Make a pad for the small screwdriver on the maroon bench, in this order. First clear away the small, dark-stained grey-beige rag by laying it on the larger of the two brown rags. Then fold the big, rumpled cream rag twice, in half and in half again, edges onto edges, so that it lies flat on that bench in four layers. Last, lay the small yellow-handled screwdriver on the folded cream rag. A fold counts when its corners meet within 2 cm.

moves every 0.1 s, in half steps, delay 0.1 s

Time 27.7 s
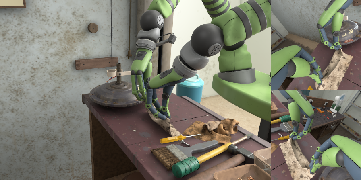C522 R509595466515599498443507418000t515536646i523546644m506546645e565494559 L521595435510599512598493479000t515466646i523455644m506454644e628500431

R456524485 L453526484
R473514491 L471514492
hold
hold
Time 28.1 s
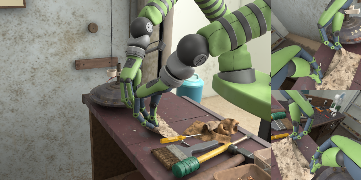C522 R502600463516599497443507418000t515536646i523546644m506546645e559501555 L514600432510599512598493479000t515466646i523455644m506454644e620507430

hold
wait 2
R503500501507496492500 L504498503502504490500
R505500502513492482500 L505498502504508478500
R507500501519488472500 L506500503506512468500
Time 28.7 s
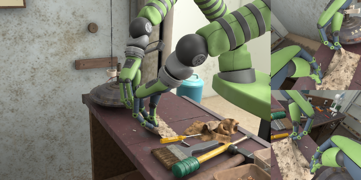C522 R502600463517599499444509418000t515536646i523546644m506546645e558502554 L514600432512599512597491478000t515466646i523455644m506454644e620508430

R507500501521488467500 L505500502507514461500
R509500500523486466500 L508500503506516459500
R512500501523486466500 L507500505506516459500
R514504502522486464500 L510504506507514458500
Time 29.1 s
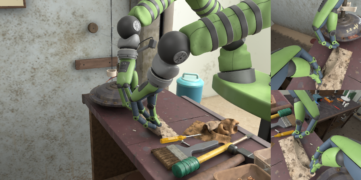C522 R504600463534593512453528416000t515536646i523546644m506546645e553510550 L516600432533593514591472470000t515466646i523455644m506454644e611514432

R515508503522488464500 L514508509508512460500
R520518508519492463500 L521518510510508459500
R525524509516496462500 L526524511513504460500
R526526511514498466500 L526526511511502465500
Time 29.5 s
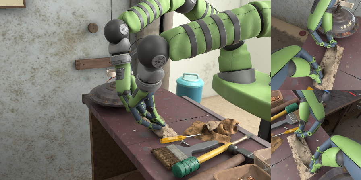C522 R507601464551582525466546418000t515536646i523546644m506546645e548523542 L519601434555582516580454463000t515466646i523455644m506454644e600525435

R522522511510500472500 L523522509510500472500
R515512508 L515512508
hold
R505500502501500497500
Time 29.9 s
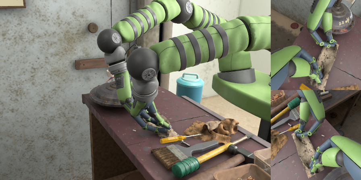C522 R511604466562573530474555421000t515536646i523546644m506546645e545532539 L523604435566572520573445460000t515466646i523455644m506454644e594535437

R503498501
hold
R501498502
hold
hold
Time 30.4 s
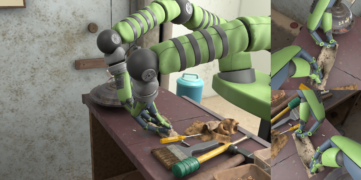C522 R511605466563572530474556421000t515536646i523546644m506546645e545533539 L523604435566572520573444460000t515466646i523455644m506454644e594535437

L503500501
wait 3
Ri499496498
Rt500505500i500499498m500500498 Lt501496500i499502498m500500499
Rt500496501i500505499m500505499 Lt500503500i500494499m500494499
Rt500491501i500509500m500509499 Lt500508501i500490500m500490500
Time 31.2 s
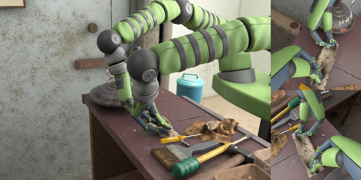C522 R511605466563572530474556421000t515536646i523546644m506547645e545533539 L523605435566572520573444460000t515466646i523455644m506454644e594535437

Rt500489501i500509501m500508500 Lt500509501i500490500m500490500
Rt500493500 Lm500494500
Ri500502500
Lm500497501
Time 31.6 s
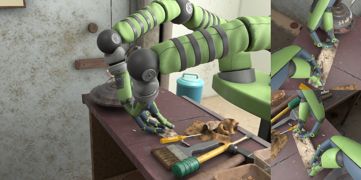C522 R511604466563572530474556421014t515527647i523556644m506555643e545533539 L523604435566572520573444460014t515474647i523444644m506446643e594535437

R501496502m499503501 L501496502m500496502
R494480501498500505500 L495482498499502503500
R488460499497500511500 L487464496497504508500m501496502
R490446503490498521500 L487458498492510520500
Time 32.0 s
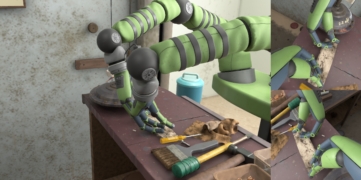C522 R510603466562573530473555421015t515526646i523556644m506557644e545533539 L523603435566573520573445459017t515475647i523443644m506442644e594535437

R500444509487496532500m501499500e535406532 L494458501488514529500m500501500
R511450517483496541500 L503468505484518535500m500502499
R517454520482496543500 L507472505484518538500
R516458523481496546500 L510476506485518540500m500501499
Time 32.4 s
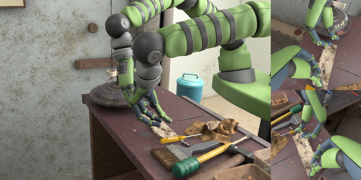C522 R509596467548584525466544417015t515526646i523556644m506556644e549519544 L521598434555583510577454457017t515475647i523443644m506443644e598527437

R516460523481496546500 L510478506485518541500
R518460522481496546500 L510480506485518541500
R520460526480494544500 L510480506485520540500
R520460539481494541500 L511482508488524538500
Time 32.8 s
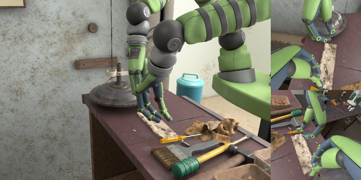C522 R511590469524596516459525412015t515526646i523556644m506556644e559501554 L521595434535593498582468452017t515475647i523443644m506443643e610513435

R519462558484492535500 L511486508491530534500
R515466585491492525500 L512492505498536526500
R513470604494492514500 L512496505503542519500
R510472619497492506500 L512500505506546511500
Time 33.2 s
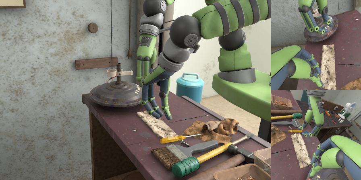C522 R512584479505600509460510409015t515526646i523556644m506556644e568489567 L521594434517598489577480439017t515475647i523443644m506443643e619506432

R509474626498492501500 L513502504508546507500
R509474626500490500500 L514502506508546507500
R510474623502492499500 L513502504508546507500
R511476612502492499500 L511502503507542505500
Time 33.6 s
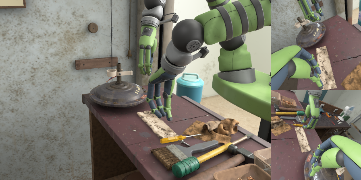C522 R513580498502600507464508407015t515526646i523556644m506556644e572483584 L523594435509599490560486421017t515475647i523443644m506443643e621509427

R508480597502494499500 L509502504506536503500
R507484578501494497500 L508502503505528504500
R505488558 L505500502504522503500
R505492536 L505500502
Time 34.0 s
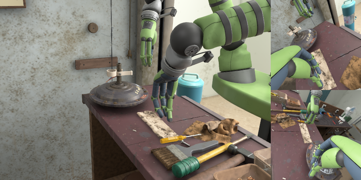C522 R514577514503600508467508406015t515526646i523556644m506556644e577480598 L524595435504600491543490410017t515475647i523443644m506443643e620513424

R504496516500498500500
R501498506
hold
hold
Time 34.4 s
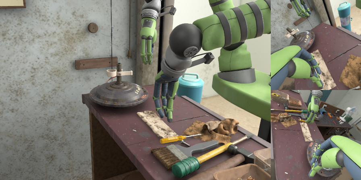C522 R515577517503600508468508405015t515526646i523556644m506556644e578480601 L524595436504600492539491408017t515475647i523443644m506443643e620514423

hold
L495500521501506502500t500502500i500498500m500498500
L489502544501514502500
L479506572500524500500i500499500
L475510590500530500500
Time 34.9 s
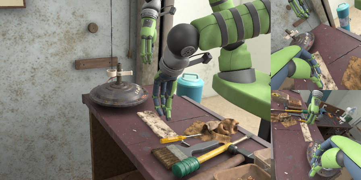C522 R515577517503600508468509406015t515526646i523556644m506556644e578480601 L523595439503600492535492407020t514476647i523442644m506442643e619515424

L470514599500534500500
L472520598500534500500
L478534579500528500500
L486546555500518500500
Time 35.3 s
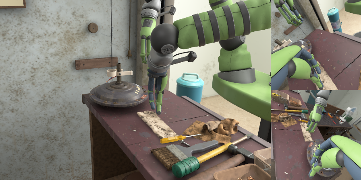C522 R515577517503600508468509405015t515526646i523556644m506556644e578480601 L518598455502600492517492402020t514477647i523442644m506441643e611518428

L492550529
L498542514
L501526506
L503512501
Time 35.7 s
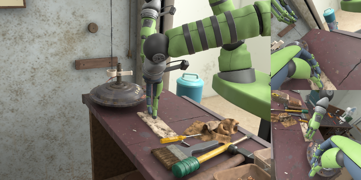C522 R515577517503600508468509405015t515526646i523556644m506556644e578480601 L516606460501600492512491401020t514477647i523442644m506441643e606522430

hold
hold
R503498501
hold
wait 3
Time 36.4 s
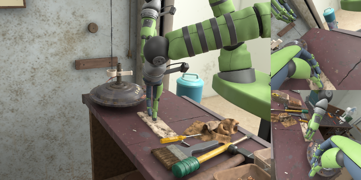C522 R515577517503600508468509405015t515526646i523556644m506556644e578480601 L516607460501600492512492401020t514477647i523442644m506441643e605523430

hold
Lt500496499i500505500m500505500
hold
Lt500495500i500505500m500505500
Lt500495500i500505500m500505500
Lt500495500i500505500m500505500
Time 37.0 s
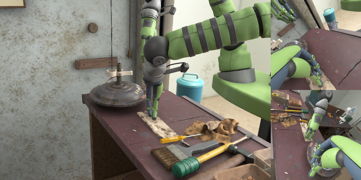C522 R515577517503600508468509405015t515526646i523556644m506556644e578480601 L516607460501600492512492401009t515471646i523447644m506447644e605523430

Li500506500m500505500
Lt500496499i500506500m500505500
Lt500497499i500506500m500505500
Lt500496499i500506500m500505500
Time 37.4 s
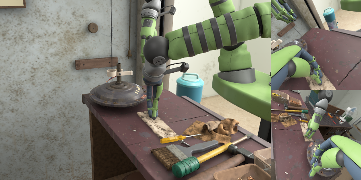C522 R515577517503600508468509405015t515526646i523556644m506556644e578480601 L516607460501600492512492401000t515466646i524454644m506453644e605523430

Lt500495499m500505500
Lt500495499i499504499
Lt500495499m500504499
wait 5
Lt500499500m499503499
Lt500496500i498505498m499504498
Lt501491499i497508496m499505497
hold
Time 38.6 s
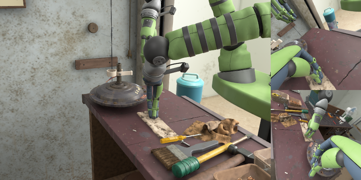C522 R515577517503600508468509405015t515526646i523556644m506556644e578480601 L516607460501600492512492401000t515466646i524458645m506457645e605523430

Li498506497
hold
Lt501497500i499499499m500499499
L502492499
L502486499t501496500m500500499
L502478499t501492499i498504497m500502498
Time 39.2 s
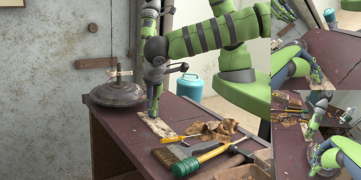C522 R515577517503600508468509405015t515526646i523556644m506556644e578480601 L516607460501600492512492401000t515465646i523455644m506455644e605523430

L501476502t501495500i499503498m500502499
L501480502t501496500
L501486502
Li499503499m500502499
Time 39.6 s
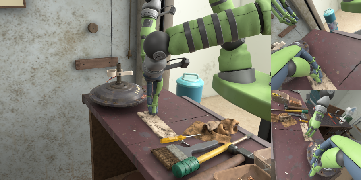C522 R515577517503600508468509405015t515526646i523556644m506556644e578480601 L516603460501600492512492401000t515464646i523455644m506455644e606522431

hold
Lt500497499i500502499
hold
Lt500497500m500501499
Lt500502500i500499499m500498499
Lt500509501i501492500m500492500
Lt500513501i500488501m500488501
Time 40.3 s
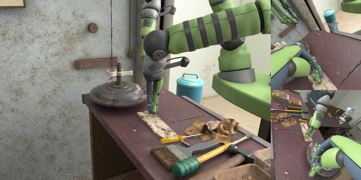C522 R515577517503600508468509405015t515526646i523556644m506556644e578480601 L516603460501600492512492401000t515464646i524454644m506454644e606521431

Li500489500m500489500
Li499494500m500494500
Lt500502500
hold
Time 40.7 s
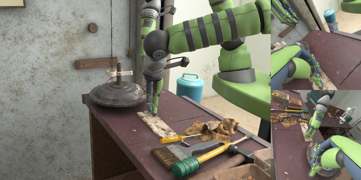C522 R515577517503600508468509405015t515526646i523556644m506556644e578480601 L516603460501600492512492401020t515477646i524442644m506442644e606521431

L503500501
L503508501
L503518501
L502522499
L502522499
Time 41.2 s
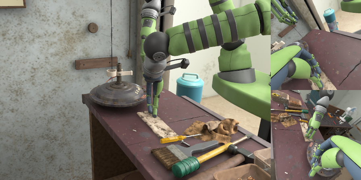C522 R515577517503600508468509405015t515526646i523556644m506556644e578480601 L517605460501600492512492401020t515477646i524442644m506442644e606522430

hold
L501506502
hold
hold
Li499500500
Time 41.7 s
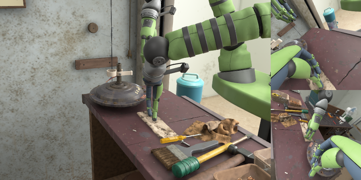C522 R515577517503600508468509405015t515526646i523556644m506556644e578480601 L516607460501600492512492401020t515477646i524442644m506442644e605523430

Lt500497500i499503500m500503500
L503500501498502501500t500495500i500505500m500505500
L503500501496502500500i500505500m500505500
Lt500495500i500505500m500506500
Lt500495500i500505500m500506500
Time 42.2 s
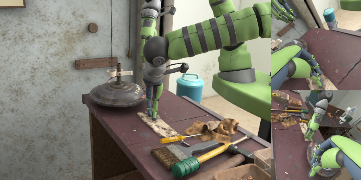C522 R515577517503600508468509405015t515526646i523556644m506556644e578480601 L516607460501600491511491401012t515473646i523446644m506446644e605523430

Li500505500m500506500
L502498499t500496500i500505500m500506500
L503490501i500505500m500506500
L501480502t501496500i500505500m500506500
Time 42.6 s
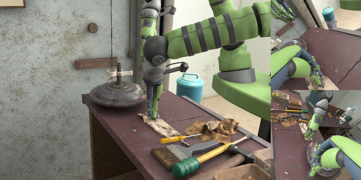C522 R515577517503600508468509405015t515526646i523556644m506556644e578480601 L516607460501599490511490401002t514469646i523452644m506453644e605523431

L501474502t501497499i500506499
L501474502t500501500i500502499m500502499
L502482499t500495500i499503498m499503498
Lt500491499i498505497m499505497
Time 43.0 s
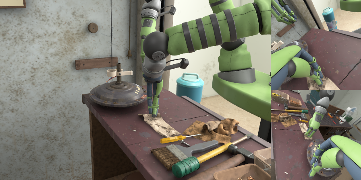C522 R515577517503600508468509405015t515526646i523556644m506556644e578480601 L516604460501599490511490401000t515470646i524456644m507456645e606521431

Lt501491500
L503496501
hold
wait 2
L503488496
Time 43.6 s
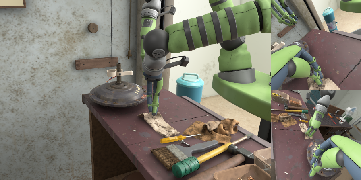C522 R515577517503600508468509405015t515526646i523556644m506556644e578480601 L516603460501599490511490401000t514470646i523456644m506457645e606521431

L505478493
L506470490
L507470492
L506478495
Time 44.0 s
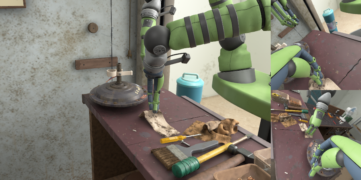C522 R515577517503600508468509405015t515526646i523556644m506556644e578480601 L517600458501599490511490401000t514470646i523456644m506457645e607520431

hold
hold
hold
L503504496512500501500
L503512492522500502500
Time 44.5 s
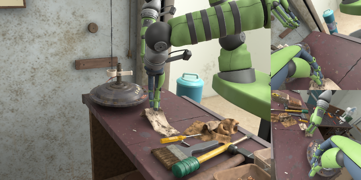C522 R515577517503600508468509406015t515526646i523556644m506556644e578480601 L517598458501599490511490401000t514470646i523456644m506457645e608519431

L502522490527498504500
L501528497522500504500
L497532508505500502500
L496534518488500499500
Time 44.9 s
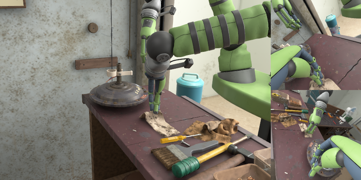C522 R515577517503600508468509405015t515526646i523556644m506556644e578480601 L517601457500600502511502401000t514470646i523456644m506457645e608524426

L495530521478500498500
L496522518476500497500
L500512509483500498500
L500504504
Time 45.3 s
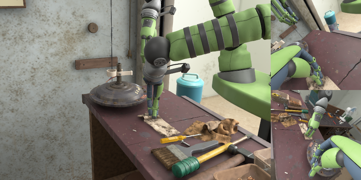C522 R515577517503600508468509406015t515526646i523556644m506556644e578480601 L516606460501600494511494401000t514470646i523456644m506457645e606524429

hold
L503498501498500501500
hold
hold
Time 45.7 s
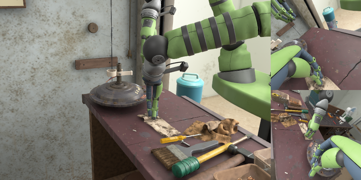C522 R515577517503600508468509405015t515526646i523556644m506556644e578480601 L516607460501599490511490401000t514470646i523456644m506457645e605523431

hold
Lt501493500i499503499m500503498
Lt501499500i500496500m500495499
Lt500505500i500488500m500488499
Lt500508500i500486500m500488499
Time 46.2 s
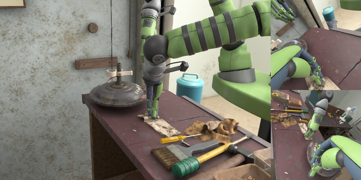C522 R515577517503600508468509406015t515526646i523556644m506556644e578480601 L516607460501599490511489401000t515469646i523454644m506454644e605522431

Li500489500m500489500
hold
L500498500
hold
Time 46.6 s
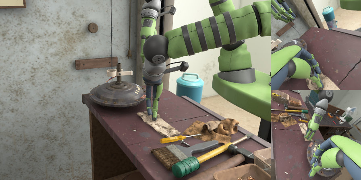C522 R515577517503600508468509406015t515526646i523556644m506556644e578480601 L516607460501599490511490401020t514476646i523441644m506441643e605522431

L502488499
L502468499
L508450485500494500500
L516440462500486500500
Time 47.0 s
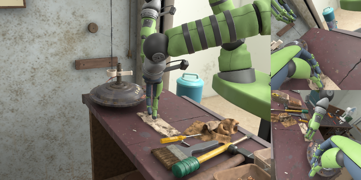C522 R515577517503600508468509405015t515526646i523556644m506556644e578480601 L516604460501599490511490401021t514477646i523441644m506441644e605522431

L528446433503474501500
L537460411503468501500
L539476405503464501500
L536486414503468501500
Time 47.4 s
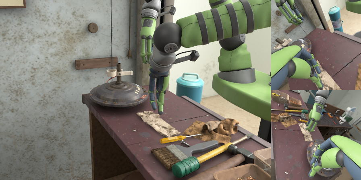C522 R515577517503600508468509405015t515526646i523556644m506556644e578480601 L520596449502600491525491404021t514477646i523441644m506441644e612516428

L530490428500472500500
L523492445500478500500
L516494462500486500500
hold
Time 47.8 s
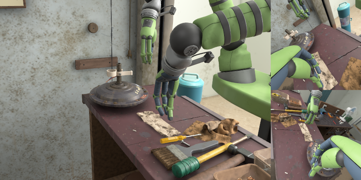C522 R515577517503600508468509406015t515526646i523556644m506556644e578480601 L525595437503600492539491408021t514477646i523441644m506441644e620513424

hold
hold
hold
R504504478t500498500i500502500m500502500
R508512451502502499500
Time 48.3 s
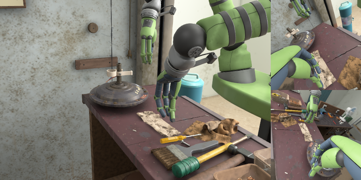C522 R515577517503600508468509405015t515526646i523556644m506556644e578480601 L526595436504600492541491409021t514477646i523441644m506441644e622513423

R514520414
R519528389504502498500
R518534371504502500500
R516540366504502500500
